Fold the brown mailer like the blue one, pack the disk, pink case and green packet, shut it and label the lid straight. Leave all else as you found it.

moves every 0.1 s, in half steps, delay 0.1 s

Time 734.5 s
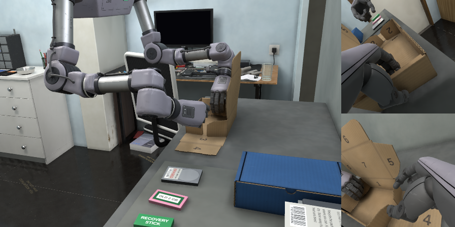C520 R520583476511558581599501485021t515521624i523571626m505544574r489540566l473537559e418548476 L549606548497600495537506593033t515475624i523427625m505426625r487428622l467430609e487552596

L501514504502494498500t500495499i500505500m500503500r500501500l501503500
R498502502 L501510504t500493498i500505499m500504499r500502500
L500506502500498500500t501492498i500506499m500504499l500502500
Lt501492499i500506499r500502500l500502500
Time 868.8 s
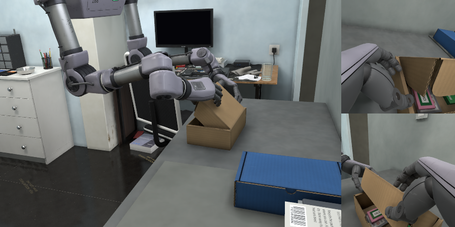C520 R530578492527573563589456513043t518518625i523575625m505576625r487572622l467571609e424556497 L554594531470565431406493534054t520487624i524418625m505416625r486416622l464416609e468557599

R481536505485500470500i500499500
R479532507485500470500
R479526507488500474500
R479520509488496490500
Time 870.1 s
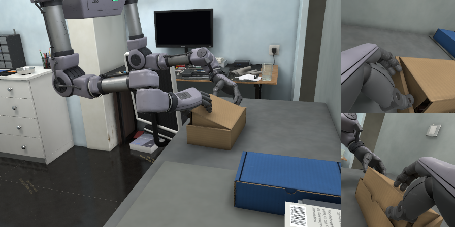C520 R524587495539578549579445526043t516518625i523576625m505577626r487573622l467571609e417557502 L554594531470565431406493534055t520487624i524418625m505415625r486415622l464415609e468557599

R491494495477496518500i500501500r500501500 Lt494509500i501492501l500499501
R493494495477496518500t500498500m500501500r500501500l500502500 L492512501t493509500i501491501
R495492495476496516500t500496500i500502500m500502500r500503500l499504500 Lt493509500i501490501l500499500
R495494495480492515500t500494500i500504500m500504500r499507500l498508500 L494512501t492508500i501489500l500498499
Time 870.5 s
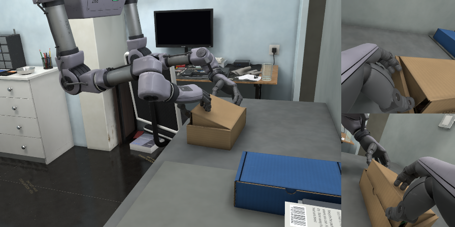C520 R522585493526590534584462538049t516515625i523579626m505580626r487575622l466574609e423556508 L554594531470566431406493534066t519494625i524415626m505411625r485411622l463412609e468557599

R495500495486490512500i500504500r499507500 L492510501502502502500
R495514495491494507500t499498500i500503500m500501500l499506500 L494504501t491505499i501493499
R491530497495500505500 L494498503t495498500i500501500m500501500
R490538500496502503500 L495492507t498487500i499509501m500504500
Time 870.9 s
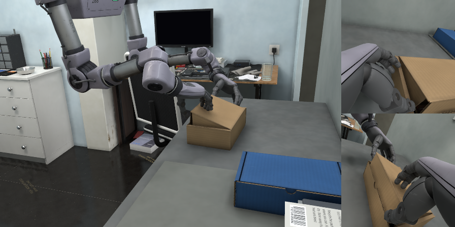C520 R521587492519594528585470544058t515511625i524584626m505584626r486582622l465582609e426556509 L553593531469566431407492535074t516497625i525406625m505411625r485411622l463411609e468557599

R494536499496502501500i500499500 L499488508t501476499i499514501m500506500
R496526499496502501500i500498500m500497500 L503484508t502476498i499514500m500506500
R498514498m500497500 L506486511t500511499i500496499m500496500l500502501
R500510500m500497499 L506486515
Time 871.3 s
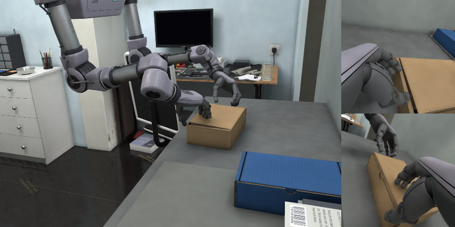C520 R520593491519595526585471543057t515511625i524582626m505584626r486582622l464583609e424556510 L554590533469566432407492535045t515477624i524419626m505416625r485411622l463411609e468557601

R500510500m500497499 L506486515
R500510500m500497499 L506486513t500507500l500499500
R500510500498502502500 L506488513
L506492509
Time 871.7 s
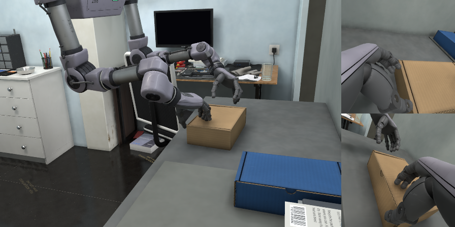C520 R520595491519595526586471543056t515511625i524582626m505582625r486582622l464583609e424556510 L555588536469566432407492535069t515495624i524411625m505411625r485411622l463411609e470557605

R498506500
Rr500501500
Rm500498501
Rm500498501
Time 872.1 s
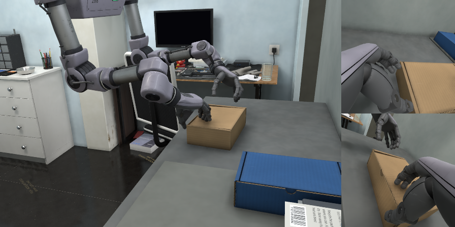C520 R520595491519595525586471543056t515511625i524582626m505582625r486583622l464583609e424556510 L555587537469566432407492535070t515496624i524411625m505411625r485411622l463411609e470557605

R498506500500500502500
R498504500
R496492499m500498501
R491478495
R473458484m500500501
R453446471m500502500
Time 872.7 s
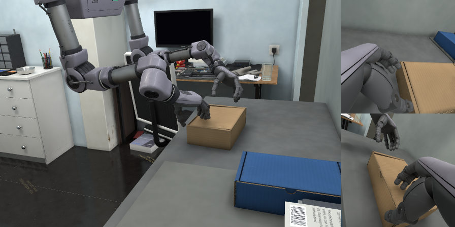C520 R517590490518595525586472543055t515511625i524582626m505581626r486583622l464583609e422556509 L555587537469566432407492535070t515496624i524411625m505411625r485411622l463411609e470557605

R439442463
R439446463
R460464476
R487488492500500500500
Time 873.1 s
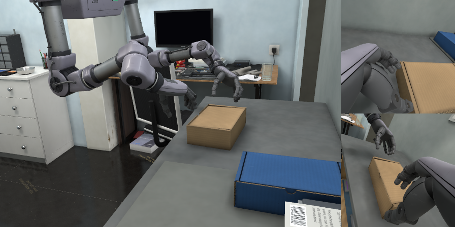C520 R506580483518595524586472543056t515511625i524582626m505582626r486583622l464583609e411557500 L555587536469566432407492535070t515496624i524411625m505411625r485411622l463411609e470557605

hold
hold
R520498485502508489500i500498500m500498500r500498500l500499500 L489490508504512485500t500498500i500502500m500502500r500501500l500501500
R540496471502514477500t500504500i500495500m500495500r500495500l501495500 L478478518507524468500t500495500i499505500m500505500r500504500l501505500
